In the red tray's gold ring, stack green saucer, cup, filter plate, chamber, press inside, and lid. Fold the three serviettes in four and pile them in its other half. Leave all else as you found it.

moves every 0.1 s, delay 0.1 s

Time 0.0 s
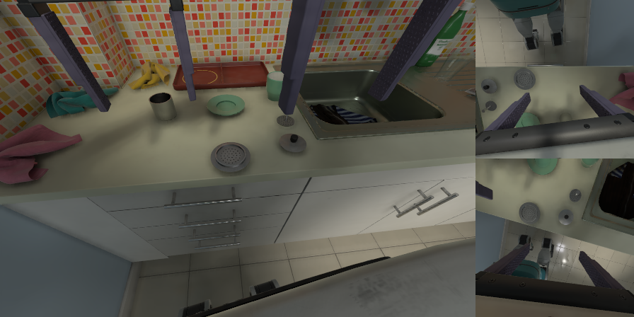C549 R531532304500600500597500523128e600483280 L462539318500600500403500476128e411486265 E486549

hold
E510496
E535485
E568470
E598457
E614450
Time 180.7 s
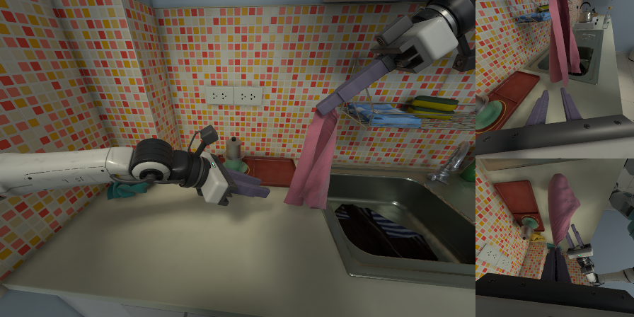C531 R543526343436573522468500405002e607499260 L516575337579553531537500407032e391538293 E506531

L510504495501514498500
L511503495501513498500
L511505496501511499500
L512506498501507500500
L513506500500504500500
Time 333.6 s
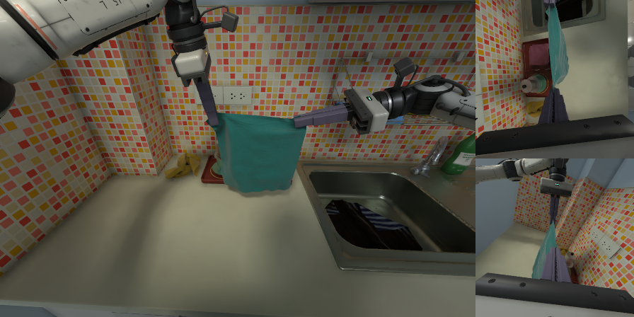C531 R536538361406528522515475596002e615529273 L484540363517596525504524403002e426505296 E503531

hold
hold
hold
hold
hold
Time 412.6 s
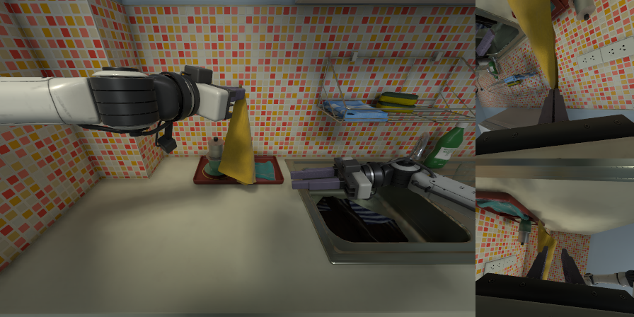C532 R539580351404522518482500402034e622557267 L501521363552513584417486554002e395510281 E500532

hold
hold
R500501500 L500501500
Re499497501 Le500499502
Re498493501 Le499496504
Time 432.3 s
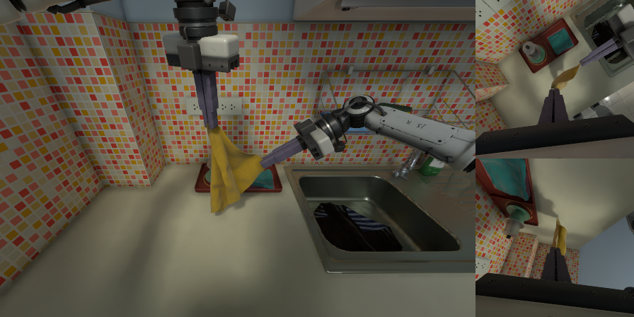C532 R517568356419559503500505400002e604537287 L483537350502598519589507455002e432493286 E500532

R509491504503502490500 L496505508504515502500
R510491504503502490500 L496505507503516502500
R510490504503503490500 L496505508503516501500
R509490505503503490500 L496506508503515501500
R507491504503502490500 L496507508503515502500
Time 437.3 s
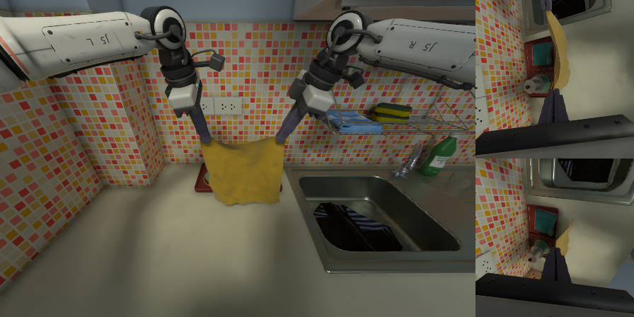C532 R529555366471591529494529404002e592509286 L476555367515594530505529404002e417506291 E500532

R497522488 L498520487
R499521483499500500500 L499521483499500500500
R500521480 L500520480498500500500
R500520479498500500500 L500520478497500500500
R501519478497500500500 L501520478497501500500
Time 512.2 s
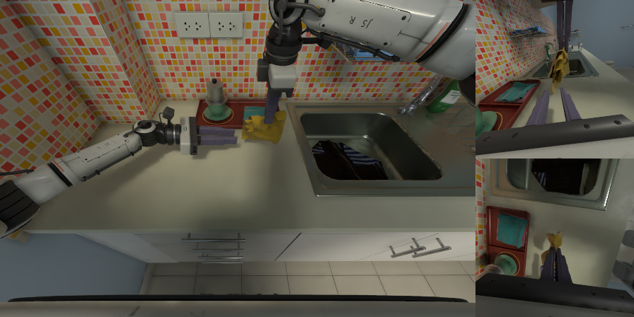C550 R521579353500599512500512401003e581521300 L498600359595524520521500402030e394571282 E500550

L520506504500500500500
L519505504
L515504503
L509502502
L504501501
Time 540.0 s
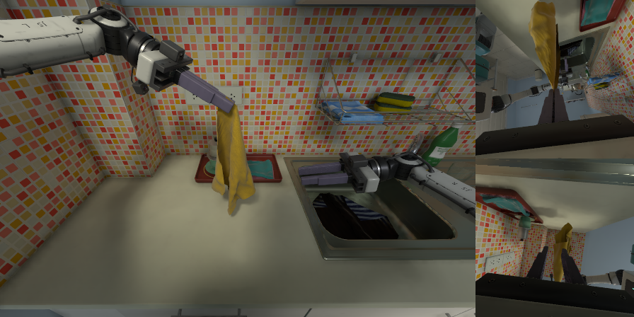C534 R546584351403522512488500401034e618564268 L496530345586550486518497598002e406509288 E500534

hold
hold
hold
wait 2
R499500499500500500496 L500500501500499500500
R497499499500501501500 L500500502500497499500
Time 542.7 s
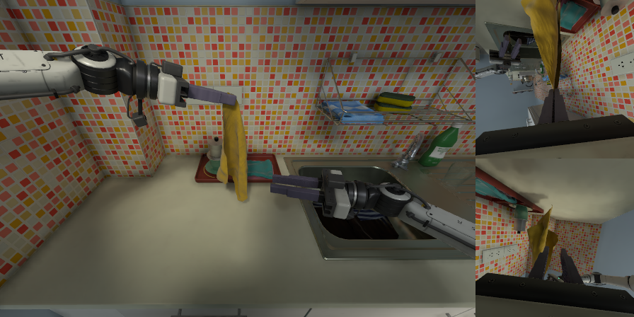C534 R523582341406509532468500405030e624569255 L497531363586529541457501590002e390508277 E500534

hold
hold
hold
hold
hold
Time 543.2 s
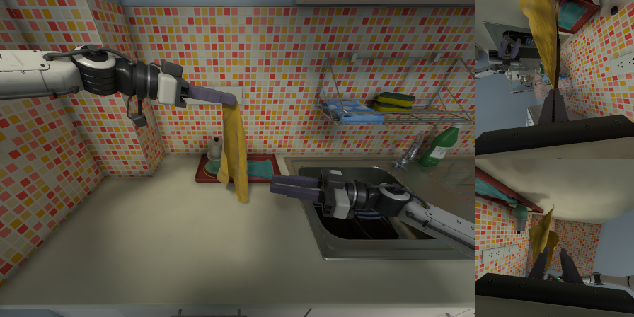C534 R523582341406509531468500405030e624569255 L497531363586529541457501590002e390508277 E500534

hold
hold
hold
hold
hold
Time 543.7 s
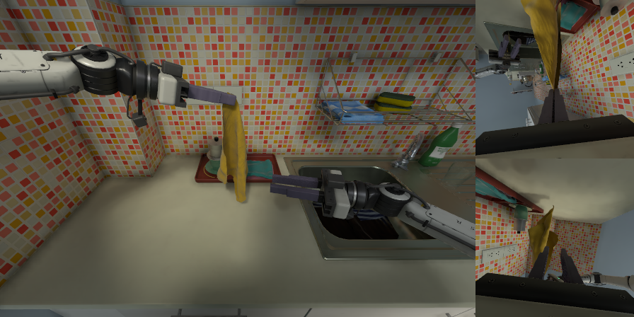C534 R523582341406509531469500405030e624569255 L497531363586529541457500590002e390508277 E500534

hold
hold
hold
hold
hold
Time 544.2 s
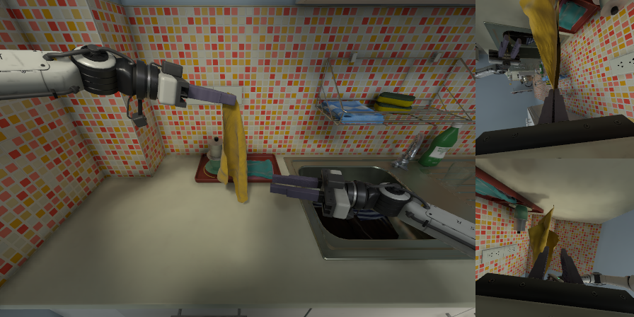C534 R523582341405509531469500405030e624569255 L497531363586529541457500590002e390508277 E500534

hold
hold
hold
hold
hold
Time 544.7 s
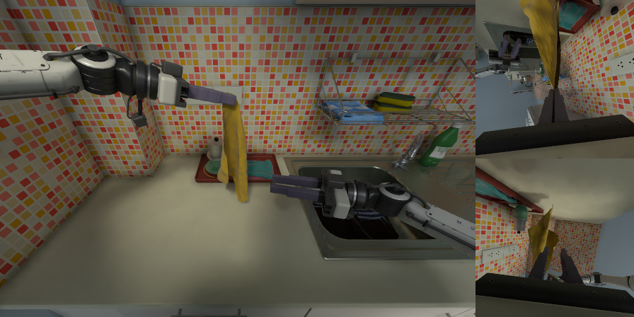C534 R523582341406509531469500405030e624569255 L497531363586529541457500590002e390508277 E500534

hold
hold
R496500500500502500500
R491501499500505500500
R485502499500508499500
R480502499500511499500
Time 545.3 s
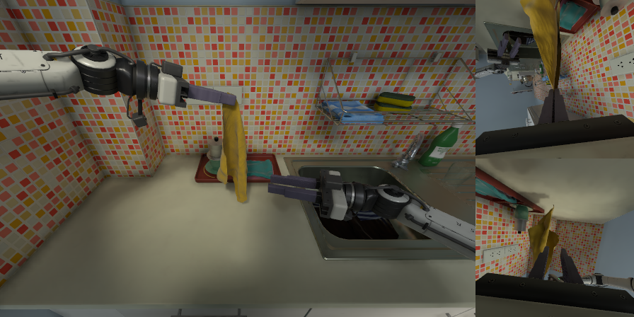C534 R521582341407509535465500406030e624569255 L497531363586529541457501590002e390508277 E500534

R477501500500513499500
R476501499499514499500
R476500499499514500500
R477500499500513500500e492485524
R478501499500513500500e487492526
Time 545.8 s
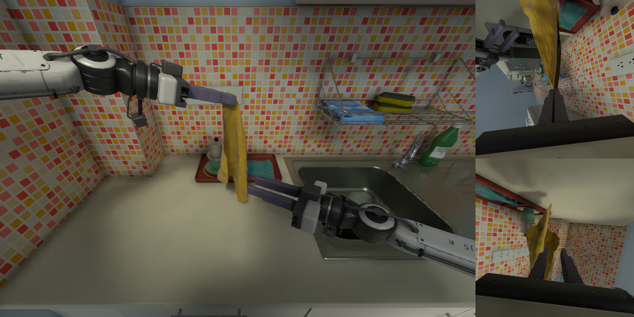C534 R508583340418511556444500417030e624564259 L497531363586529541457500590002e390508277 E500534

R480503499500512499500e484496526
R486502500500509499500e486499520
R491501500499506499500e490502513
Re495502506
R499500500500501500500
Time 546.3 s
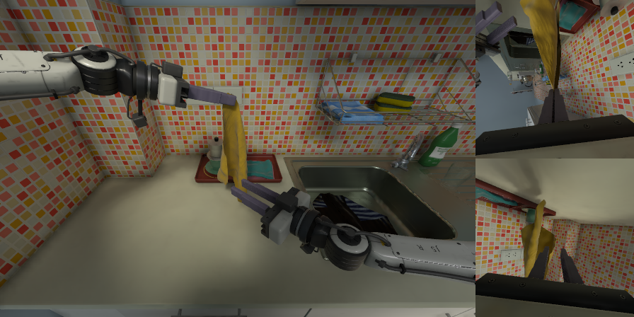C534 R499583340430512570429500429030e617563271 L497531363586529541457501590002e390508277 E500534

hold
hold
hold
R498501502500500500497
R495502505
R491502509
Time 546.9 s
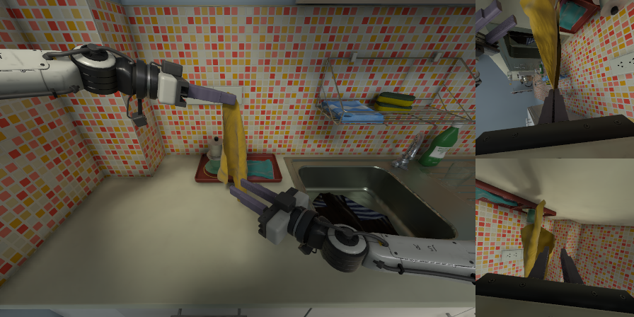C534 R498583340430512571429500430030e616563272 L497530363586529541457500590002e390507277 E500534

R488502513
R486503515
R485503514
R486502514
R488502513
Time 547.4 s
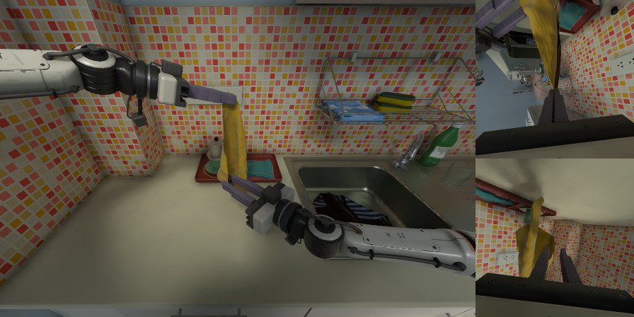C534 R491585347430512571429500430027e609565278 L497530363586530541457500590002e391507277 E500534

R491502510
R494502506
R497501503
hold
hold
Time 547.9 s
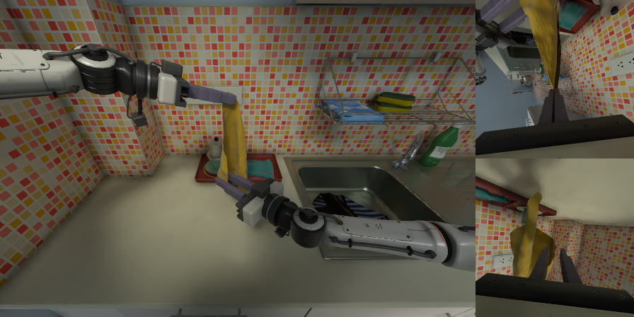C534 R487586352430512571429500430027e605566282 L497530363586529541457500590002e391507277 E500534

R500500500500500500494
hold
hold
hold
R500500500500500500494
hold
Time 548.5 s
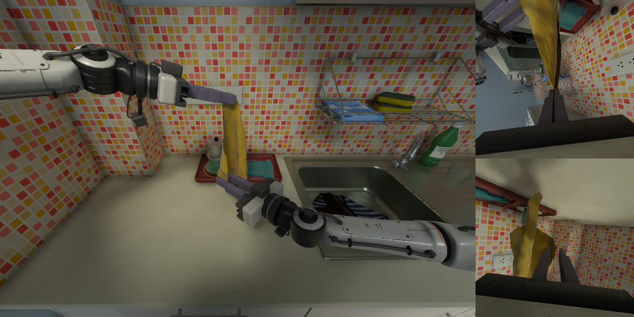C534 R487586352430512571429500430015e605566282 L497530363586529541457501590002e390507277 E500534

R500500500500500500495
hold
R500500500500500500497
hold
R500500500500500500497
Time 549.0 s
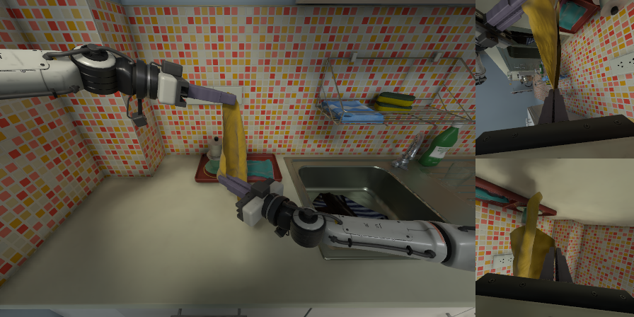C534 R487586352430512571429500430005e605566282 L497530363586529541457501590002e390507277 E500534

hold
hold
hold
hold
R500500500500500500504
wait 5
R502499500500499500500 L500500501500498500500
R504499500499498499500 L500501503500495499500
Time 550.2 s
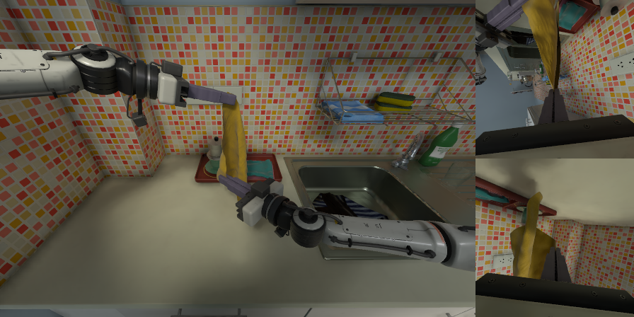C534 R487586352430512571429500430002e605566282 L497530363586529541456501590002e391507277 E500534

R507498500499496499500 L500502504501492499500
R510497500499495499500 L500503505501489500500
R513496501499494499500 L500503506500486500500
R514496501499493498500 L500503507500484499500
R514495501498492498500 L499504507500484499500
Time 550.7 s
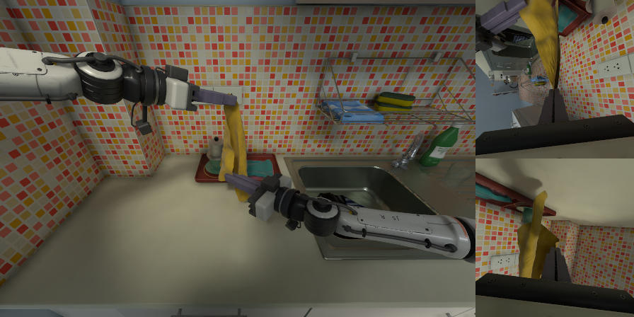C534 R492584352425515564435500424002e610561279 L497532366577528558439501580002e392501274 E500534

R514496501498492497500 L498504507500484500500
R513495502498493497500 L497503506499483501500
R513495502498494496500 L496502504497483501500
R513494502498494496500 L496502503497483502500e541468486
R512494503498494496500 L496502503497484502500e542473487
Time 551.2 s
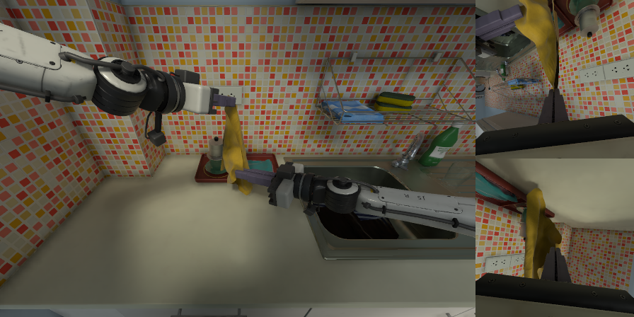C534 R500581353418521553446501416002e615551277 L495533369555530578418502557002e408483268 E500534

R512495503497494495500 L496503503496484502500e542478487
R513494503497494495500 L496502503496484502500e540483488
R513494503497494495500 L496502502497483502500e539487489
R512494503498494495500 L496502502496483501500e539490490
R512494502498494495500 L496503502496484501500e537493491
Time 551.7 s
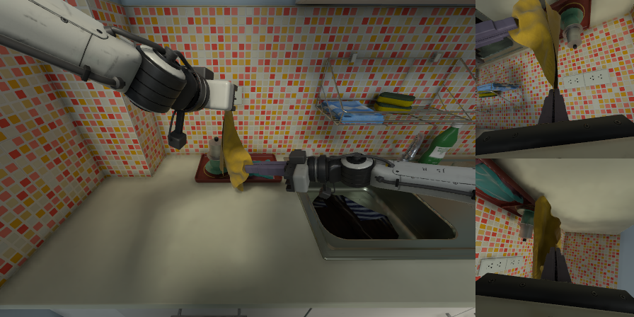C534 R507578354415531542456501410002e617538276 L493535370527537589404501529002e430473262 E500534

R512494502498494495500 L495503501495485500500e531496493
R510493503499495494500 L495503500494485499500e522500498
R509493503499495493500 L495503500493485498500e512503505
R508493503499496493500 L495504500492486497500e502506512
R509493504500497492500 L495505500491487496500e496508516
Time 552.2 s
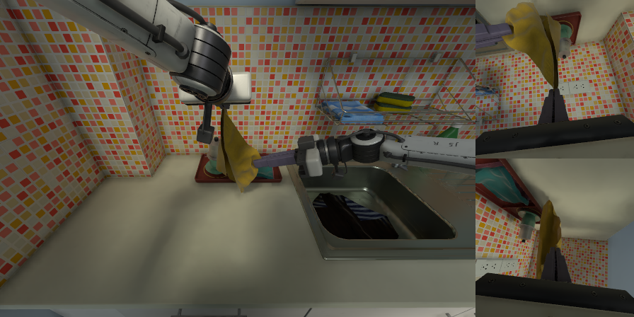C534 R513575356415542532466502406002e615529277 L490536371502546589400504500002e444472260 E500534

R509492503500497492500 L494504500491487495500e494510518
R508492503500496492500 L495504500492487495500e495512520
R509492503500496492500 L495504500492487495500e497513520
R509492503500497492500 L495503500491487495500e500514519
R509492503500497492500 L495503499491487495500e502514519
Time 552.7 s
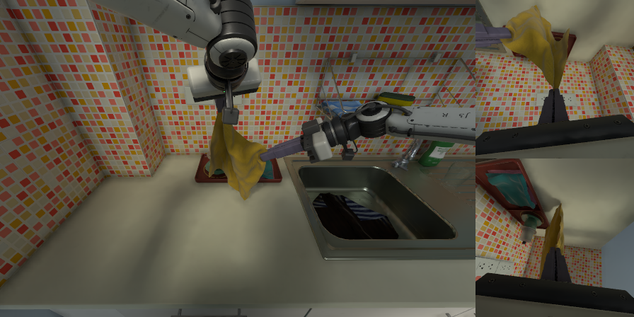C534 R518570357420554526473507404002e612519277 L488538370486561578404510474002e442477270 E500534

R509492503500496492500 L496504499492486496500e505515519
R509492504500496492500 L496504499492486496500
R509492504500497492500 L496503499492487496500
R509493503500497492500 L496503499492487495500
R509492502501497492500 L496503498492487495500
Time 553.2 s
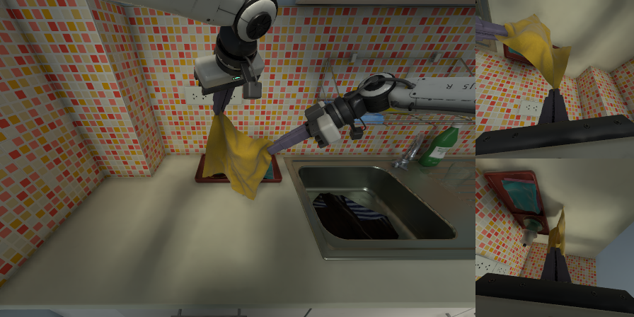C534 R523566359428566522480510403002e607512278 L485540370474575561415512449002e445485279 E500534

R507492503501498492500 L496504498493488494500e506515513
R505492503501498492500 L496504498495488492500e500514512
R504493503501499493500 L495504498496488490500e497508507
R503493503502499493500 L495504498497489489500
R503493502502500493500 L496505498498489488500
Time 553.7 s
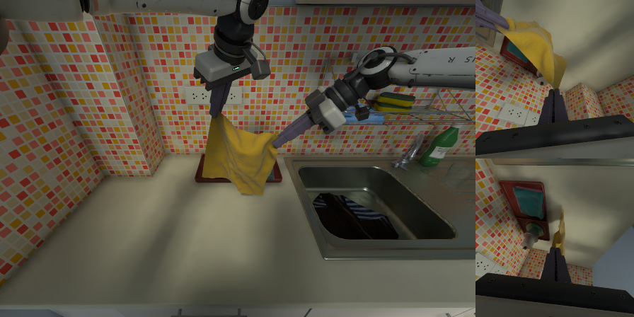C534 R526561361437575520485514402002e602506279 L483543369474585545431517429002e448492285 E500534

R502493502502500493500e494494500 L497505497498489488500
R502493503502500493500e495497501 L496504498498489488500
R502493503502500493500e494495501 L497504498498489488500
R502492503502500493500 L496505498498489488500
R502492503502500493500 L497505498498489488500
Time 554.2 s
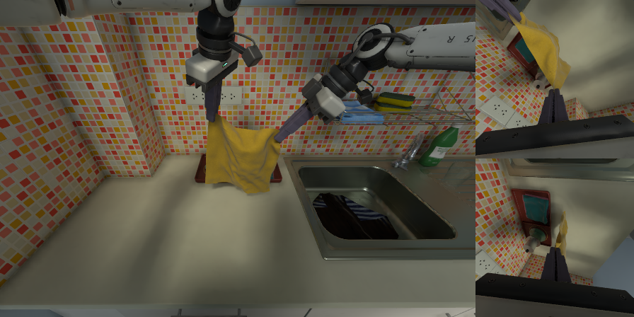C534 R528558362448582523488520403002e598503280 L481545367486592537453527416002e442493286 E500534

R502493502502500493500 L497505498498489488500
R502493502502500493500 L497504498498489488500
R502493503502500493500 L497504498498490488500
R502493503502500493500 L497504498498490487500
R502493503503500493500e493496501 L496504498498489487500
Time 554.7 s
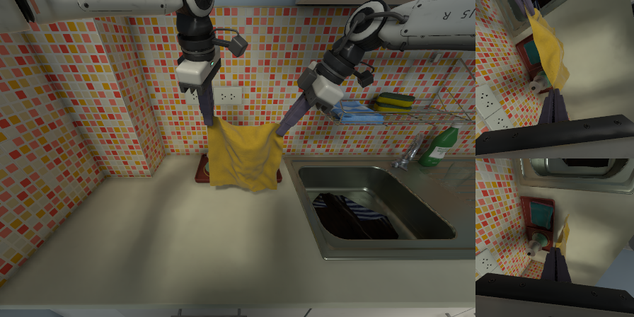C534 R529554364459588526491525404002e592498280 L479548366500595532478531407002e433494287 E500534

R503492503502500493500e494498501 L497503498498489488500e484500497
R502494502502500494500 L497503499498490490500
R502495502502500495500 L497502499498492491500
R501496501501500496500 L498502499499494493500
R500497501 L499501500499496496500
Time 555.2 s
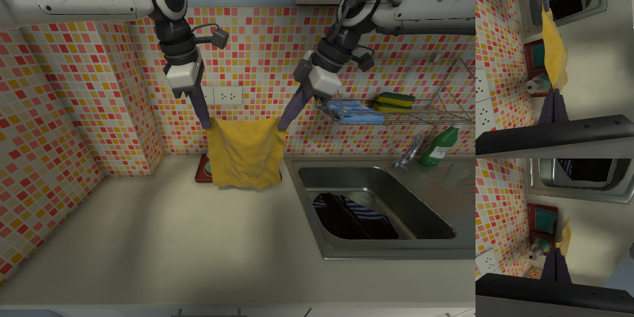C534 R530550365470591530494529405002e588495280 L477549365514594530502530405002e423495286 E500534

hold
R501500500
hold
hold
hold
hold
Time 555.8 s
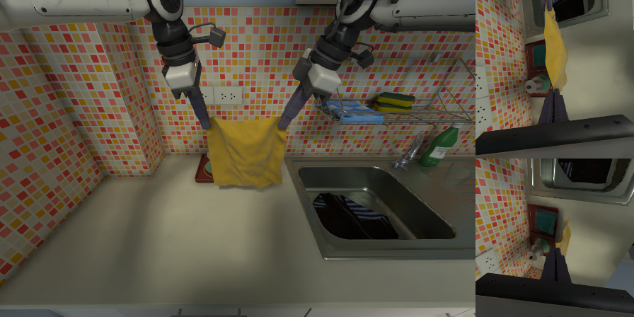C534 R530549365471591530494529405002e587494280 L477550366515594529505529404002e422495286 E500534

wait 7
R503502501 L502502500
R506505501 L504504501
R510509502 L507507503
R514512503 L510510504
R517514503 L512514503
R519517502 L513516501
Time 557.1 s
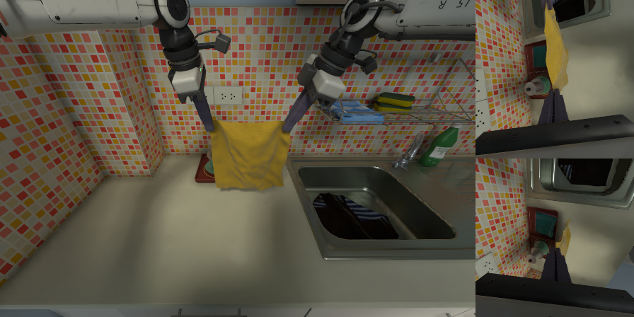C534 R534553366471591530494529405002e590496280 L480553367515594529505529404002e424496288 E500534

R516519498e517513499 L511517497
R511520494 L509519493
R507520489 L506520489e494499498
R504520485 L503521485e492496496
R503520482499499499500e515507494 L501520482499500499500
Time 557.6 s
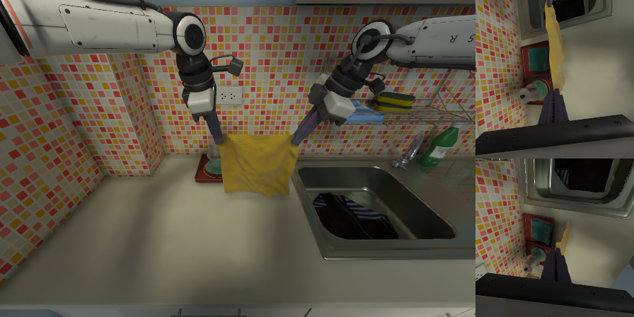C534 R542563363470591530494529405002e599501278 L486563364515594529505529404002e424498289 E500534

R502520480498499500500e516512495 L501520480498500499500
R501520479497500500500e514509494 L501519480498500500500
R501519479497500500500 L501518479497500500500
R501518478497500500500 L501518478497500500500
R501518478497500500500 L501519478497500500500
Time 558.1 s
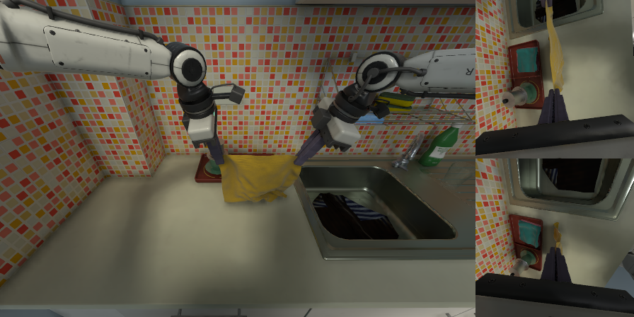C534 R543574353471592527495526404002e606505274 L486573353516595527505526404002e419497287 E500534

R501518478497500500500e511508494 L501519478497500500500
R501518478497500500500e513512494 L501519478497500500500
R501518478497500500500 L501518478497500500500
R501518478497500500500 L501518478497500500500
R501517478e511510494 L501518477497501500500e500498498
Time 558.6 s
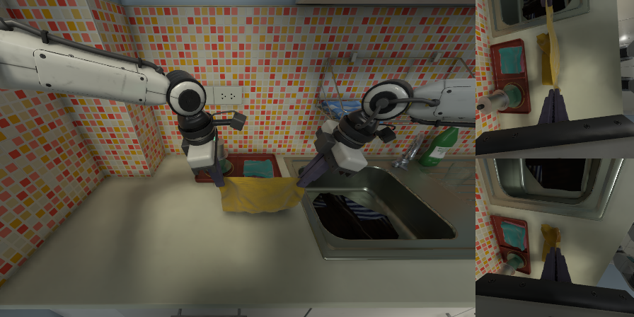C534 R543584340471593522494521402002e613509271 L487584341516596522505522402002e417497286 E500534

R501517478498499500500e512514494 L501517477497501500500
R501517477497499500500e511512494 L501516477497502501500
R501517477497500500500 L501517477497502501500
R501516477497500500500 L501517477498502500500
R501516476497500500500 L500516477498502500500
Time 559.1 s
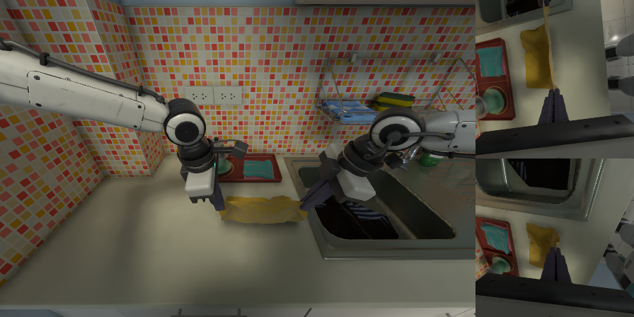C534 R543594328471594518495517402002e618515267 L487594328515597517502517401002e417496286 E500534

R500516476497500500500e509514494 L500516477497502500500
R500516477 L501517476497502500500
R501517477498500500500 L501517477498503500500
R501516477497500500500e507510494 L501516477498503500500
R501514480e507514495 L501514479497502501500
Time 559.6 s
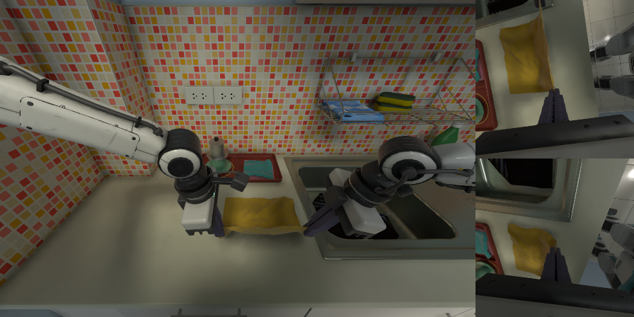C534 R544603315471595514495513401002e623521263 L488603315516598512498513401002e417497286 E500534

R501512483498500500500e506512495 L501512483
R501509487 L500509487498501500500
R500506492 L500506492
hold
R500501499 L500501499
